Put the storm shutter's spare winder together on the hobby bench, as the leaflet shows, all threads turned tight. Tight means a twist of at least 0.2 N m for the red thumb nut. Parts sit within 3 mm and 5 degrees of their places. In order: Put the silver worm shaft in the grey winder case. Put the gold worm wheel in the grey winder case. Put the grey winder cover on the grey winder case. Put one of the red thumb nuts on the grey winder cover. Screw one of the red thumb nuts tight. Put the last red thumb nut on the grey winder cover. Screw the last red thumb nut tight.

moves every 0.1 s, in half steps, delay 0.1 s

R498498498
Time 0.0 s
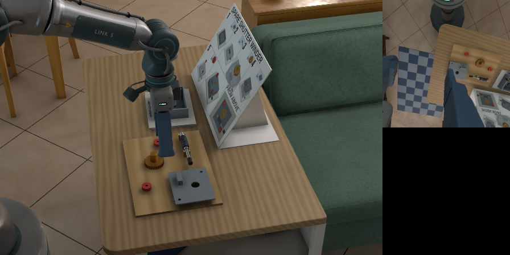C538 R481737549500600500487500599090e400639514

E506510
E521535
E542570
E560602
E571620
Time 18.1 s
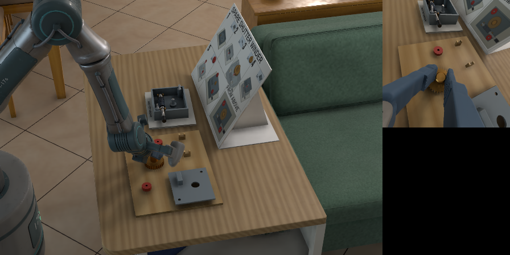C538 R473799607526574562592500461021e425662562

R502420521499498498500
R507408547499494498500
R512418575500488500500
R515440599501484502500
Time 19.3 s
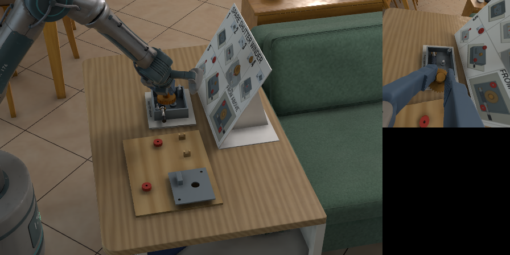C538 R482777659511575565599500484021e415659583

R514532593502496500500
R510538567
R506542542
R502534518
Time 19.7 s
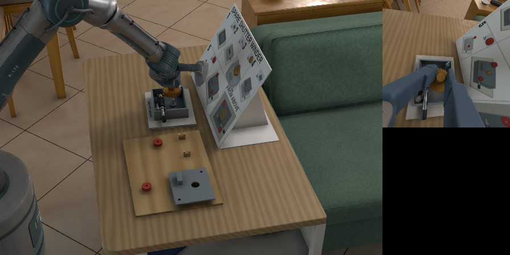C538 R484784676508575565599500487021e421669594

R500518502
hold
hold
hold
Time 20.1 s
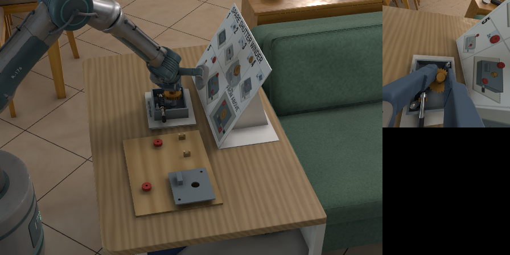C538 R485788678509575566599500487021e423673597

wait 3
R499494496
hold
hold
R497496496
hold
hold
R497500494
R497504494502500498500
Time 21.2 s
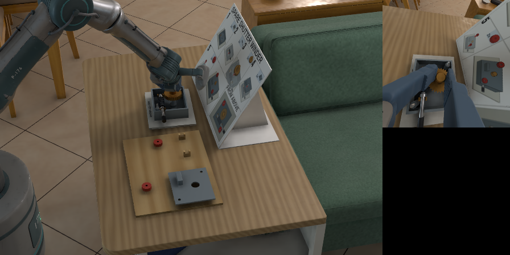C538 R485788677509575566599500487021e423673597

R497506494
R497506496
R498506496
R498508496
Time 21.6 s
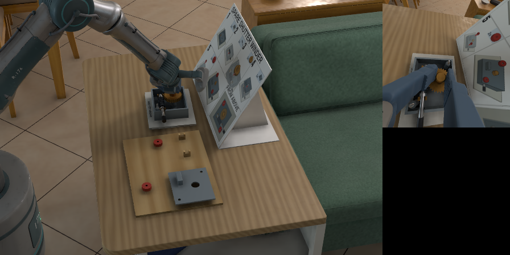C538 R485790677510574566599499487021e423674597

R498510496
R498514496
R498514496
R497512496
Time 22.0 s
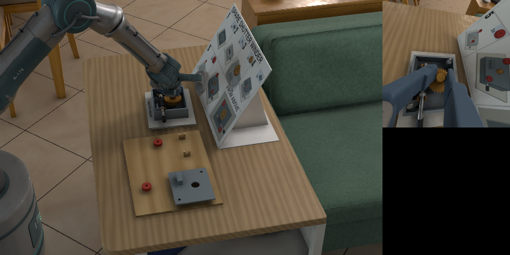C538 R485793677510574566599499487021e425676598

R498508498
R498504498
hold
R497498496
